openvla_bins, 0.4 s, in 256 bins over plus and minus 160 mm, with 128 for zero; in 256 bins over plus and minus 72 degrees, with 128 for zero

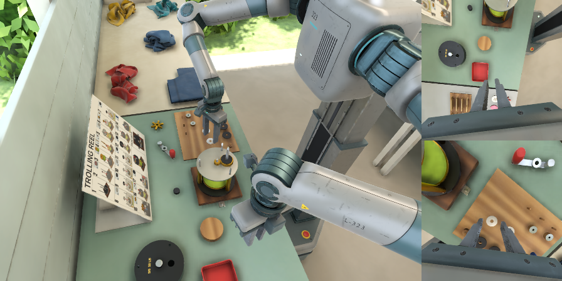R 0 -19 1146, -3 67 74, -67 -57 48, 52. L 102 229 618, -3 67 74, 88 -33 33, 19. Base. Camera 874, 3 -67 -74

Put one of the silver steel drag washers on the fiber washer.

127 133 134 128 128 128 104 128 128 128 128 128 128 38 128 128 128
